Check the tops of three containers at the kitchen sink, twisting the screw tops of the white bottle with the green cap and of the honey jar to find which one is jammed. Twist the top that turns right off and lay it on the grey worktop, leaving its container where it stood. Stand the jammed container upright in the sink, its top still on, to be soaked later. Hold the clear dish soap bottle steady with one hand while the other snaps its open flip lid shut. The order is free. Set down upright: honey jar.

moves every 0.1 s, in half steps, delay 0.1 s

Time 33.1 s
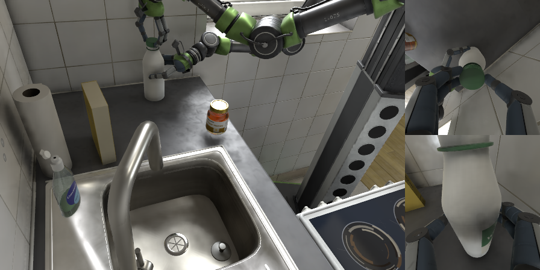C541 R467640502406534492491498600065t500460645i512541646m488543646e603617543 L467610502500600499413500550037t500528645i512475646m488474646e559586466

hold
L503498500
hold
hold
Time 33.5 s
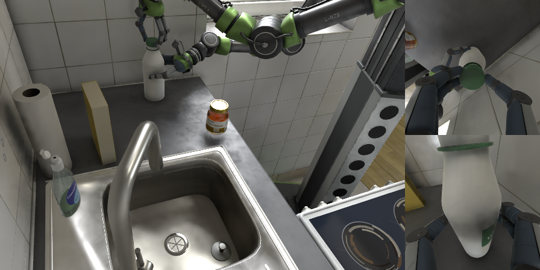C541 R467640502406534492491498600065t500460645i512541646m488543646e603617543 L467610502500600500413500550037t500528645i512475646m488474646e559586466

L503486500500504500500
L504474498500508500500
L503462497500514500500
L504458496500518500500
L508456485499514501500
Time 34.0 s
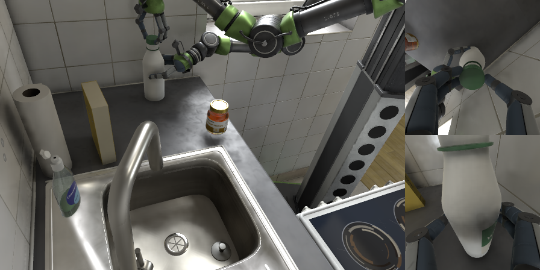C541 R467640502406534492491498600065t500460645i512541646m488543646e603617543 L467606502500600499416500554037t500528645i512475646m488474646e558584466

L513460468496508507500
L523488440494502513500
L533522411491498519500
L541554396489498517500
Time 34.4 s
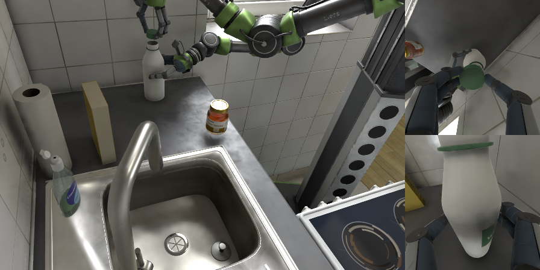C541 R467640502406534492491498600065t500460645i512541646m488543646e603617543 L468601498496600498418498558037t500528645i512475646m488474646e558585465

L546574393492496515500
L546590402495496509500
L547604416499494501500
L546614431503492494500
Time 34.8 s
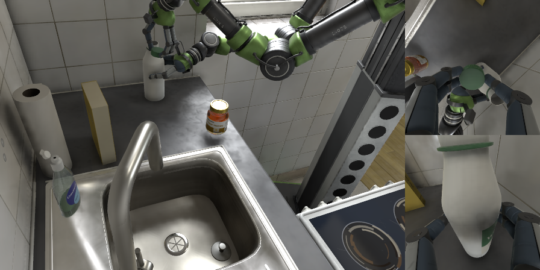C541 R467640502406534492491498600065t500460645i512541646m488543646e603617543 L476614479487599493418493556037t500528645i512475646m488474646e572603455

L548620441505492488500
L549624447506492487500
L549624450508492485500
L546624455508494488500
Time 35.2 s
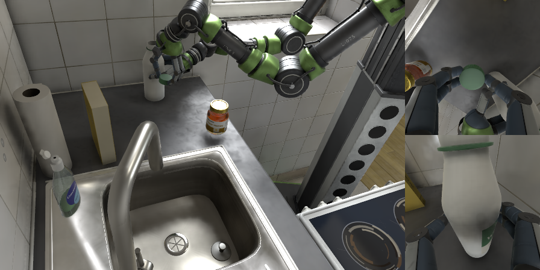C541 R467640502406534492491498600065t500460645i512541646m488543646e603617543 L483633470493600496415497552037t500528645i512475646m488474646e583611449

L539622460507494490500
L528614472505496491500
L519600482
L511582491
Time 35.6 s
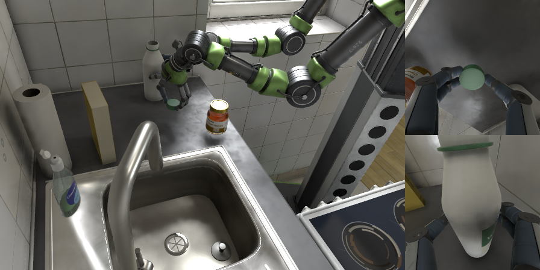C541 R467640502406534492491498600065t500460645i512541646m488543646e603617543 L488651464499600499413500550037t500528645i512475646m488474646e588614446

L507562495
L504538498
hold
hold
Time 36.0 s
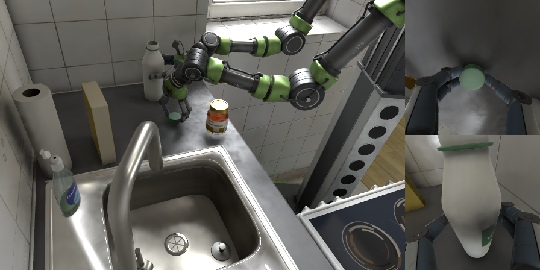C541 R467640502406534492491498600065t500460645i512541646m488543646e602617543 L490663463500600499413501550037t500528645i512475646m488474646e591616445

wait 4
L501498501
hold
hold
L501500501
L501504501
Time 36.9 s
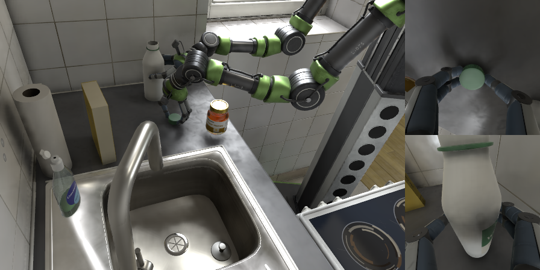C541 R467640502406534492491498600065t500460645i512541646m488543646e602617543 L490664463500600499413501550037t500528645i512475646m488474646e591616445

L501506501
L501508501
L503510500
L503510500
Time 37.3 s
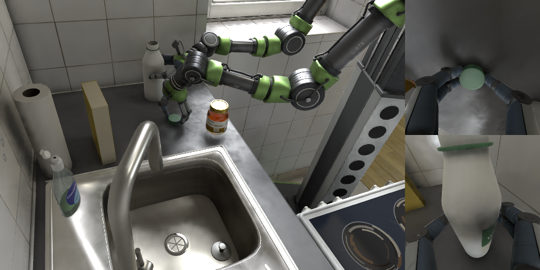C541 R467640502406534492491498600065t500460645i512541646m488543646e602617543 L489665463500600499413501550037t500528645i512475646m488474646e591616445

L503510500
L503498500
hold
hold
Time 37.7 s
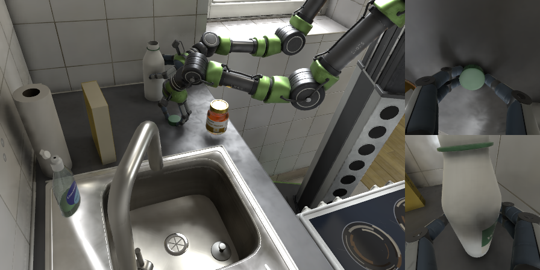C541 R467640502406534492491498600065t500460645i512541646m488543646e602617543 L489665463500600499413500550037t500528645i512475646m488474646e591615445

hold
hold
hold
Rt500518498i500485498m500484499 Lt500490498i500509498m500509498
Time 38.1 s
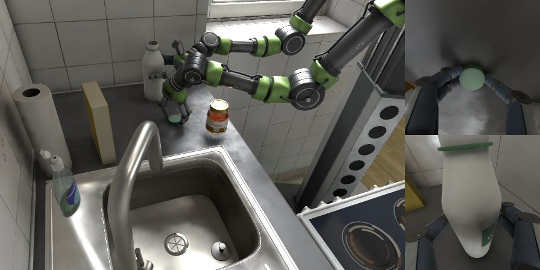C541 R467640502406534492491498600065t500460645i512541646m488543646e602617543 L489665463500600499413501550037t500528645i512475646m488474646e591616445

Rt500506500i500495500m500495500 Lt500496499i500503499m500503499
Rt500499500i500501500m500501500 Lt500501500i500499500m500499500
Rt500498500i500502500m500502500 Lt500502500i500498500m500498500
Rt500498500i500502500m500502500 Lt500503500i500497500m500497500
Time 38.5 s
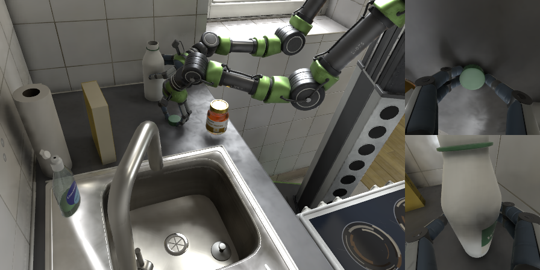C541 R467640502406534492491498600068t500458645i512542646m488545646e602617543 L489665463500600499413501550039t500529645i512474646m488473646e591616445

Rt500497500i500503500m500503500 Lt500504500i500496500m500496500
Rt500487500i500511500m500511500 Lt500512500i500486500m500488500
Rt500479500i500522500m500518500 Lt500519500i500479500m500480500
Rt500477500i500527498m500524499 Lt500525500i500473500m500475500
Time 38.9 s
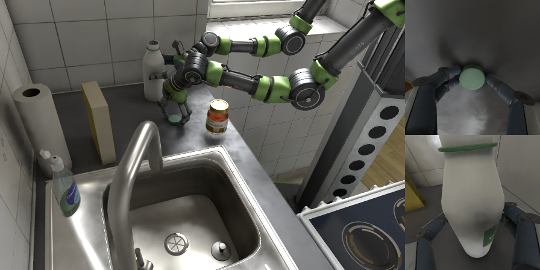C541 R467640502406534492491498600085t500450645i512551647m488553647e602617543 L489665463500600499413501550055t500538645i512466646m488465646e591616445

Rt500484500i500516500m500514500 Lt500520500i500478500m500479500
Ri500506500 Lt500512500
Ri500499501 Lm500494500
Rm500499500
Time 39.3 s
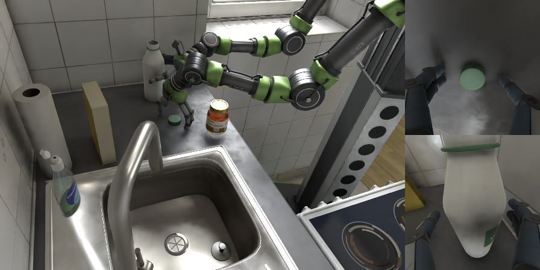C541 R467640502406534492491498600124t500430646i512571646m488571646e602617543 L489665463500600499413501550102t500560645i512441647m488442647e591616445

Ri500499500
hold
hold
L503496500
L503484500
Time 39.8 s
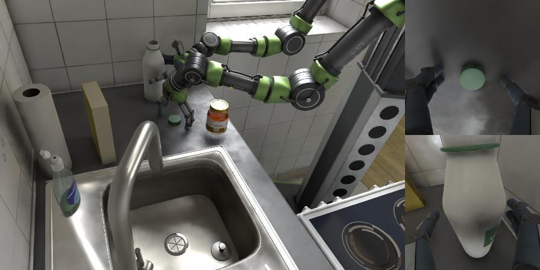C541 R467640502406534492491498600123t500429646i512570647m488570646e602617543 L489665463500600499413501550104t500561645i512440647m488440647e591616445

R507498501 L503470500
R527494503 L503454500
R553488505 L506440500
R585484507 L514428497497504497500
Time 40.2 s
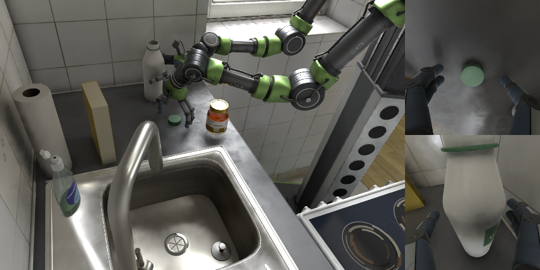C541 R469640502406534492491498600123t500429646i512570647m488570646e606619543 L489661463500600500413500550104t500561645i512440647m488440647e590615445

R611482506500496500500 L525420493493510496500
R626494498500486497500 L539418490490516493500
R633508488501474496500 L549422488487522491500
R632524477501462493500 L556426486487524491500
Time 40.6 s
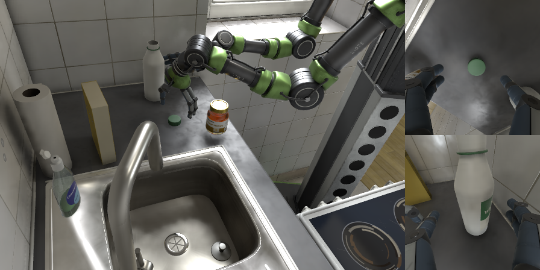C541 R486638502407535488487498599123t500429646i512570647m488570646e622623547 L493648462502600496416504554104t500561645i512440647m488440647e590615445

R627536470501456493500 L562430486487524491500
R623540466502452491500 L567436486491520492500
R623542463502450491500 L574444487494516495500
R620540458502450491500 L580454489501510499500
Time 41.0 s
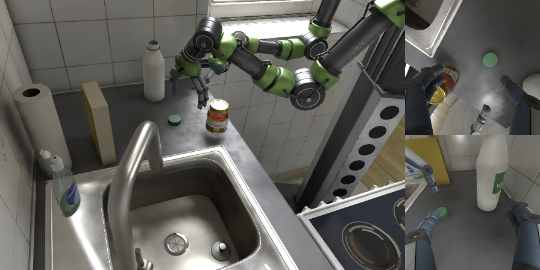C541 R504643498413539470467498594123t500429646i512570647m488570646e632625550 L502638460505599489423511563104t500561645i512440647m488440647e591616445

R617538449502450491500 L585464493506504503500
R609534440502450491500 L583476495510500504500
R602530430501450493500 L578484495512496505500
R587524428501456493500 L568492497513494506500
